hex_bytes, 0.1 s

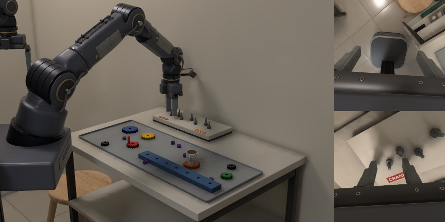R 14 571 1677, 0 100 0, 37 0 -93, 49. L -572 373 1602, 0 100 0, 100 0 3, 110. Base. Camera 615, 0 32 95, 100 1 0

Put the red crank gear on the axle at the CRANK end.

8008008008008008007C8800800800800800800000800800800
